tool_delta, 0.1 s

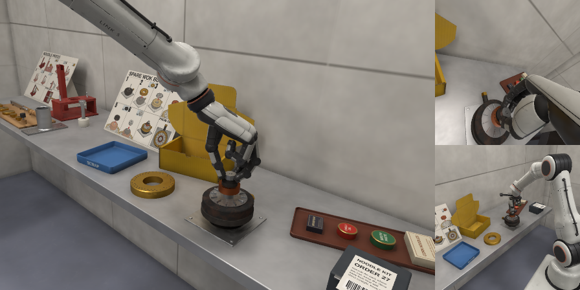R 54 343 710, 1 100 0, 99 -1 11, 17, tips 20 49 175, 34 87 178, 8 88 178, -14 61 79, -32 60 72. Camera 1285, 3 36 93, 100 -7 0

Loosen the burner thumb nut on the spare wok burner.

R500500498500501483485t502535485i496479492m500481491r500500500l501500500
